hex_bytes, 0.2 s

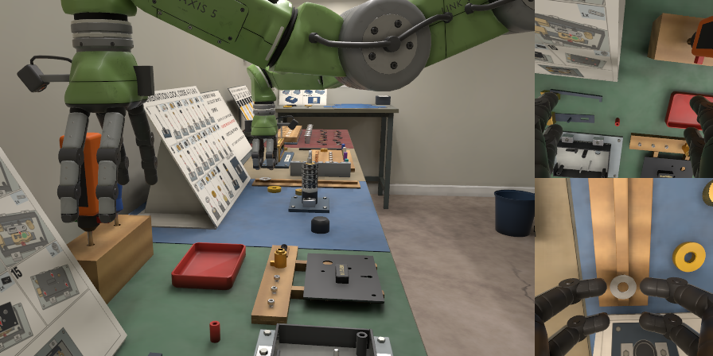R -7 265 1238, 1 100 -1, -12 -1 -99, 28, tips 19 -22 131, 18 22 131, -18 22 130, -18 -22 131. L -170 129 498, 0 100 0, 4 0 100, 126, tips 18 74 147, 18 -74 147, -18 -74 147, -18 74 147. Base. Camera 306, 0 23 97, 100 1 0

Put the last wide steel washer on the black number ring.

7FE7F081C800800800C68800800800800800800800800800800800800800800800800800800000800800800800800800800800800800800800800800800
